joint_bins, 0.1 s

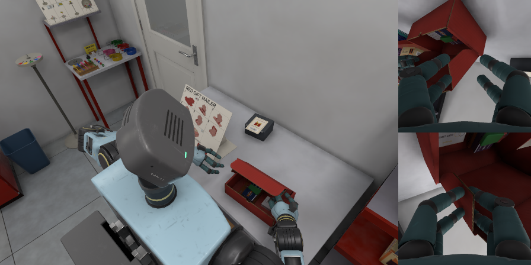R joints -17 41 -21 128 -163 29 130, 447 -121 147, 76 48 -44, -30 86 42, 1, tips 18 -7 131, 19 10 131, -19 9 131, -19 -7 130. L joints -15 71 -19 131 -123 26 101, 408 166 153, 53 -60 -61, 60 76 -23, 43, tips 18 30 131, 19 -29 131, -19 -29 131, -19 29 131. Torso joints 798. Base. Camera -68 -279 991, 47 54 -70, 69 -72 -8

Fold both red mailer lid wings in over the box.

128 128 128 128 128 128 128 0 128 128 128 128 128 128 128 128 128 128 128 128 157 115 119 121 142 166 111 99 128 128 128 128 128 128 128 128 128 128 128 128 128 128 128 128
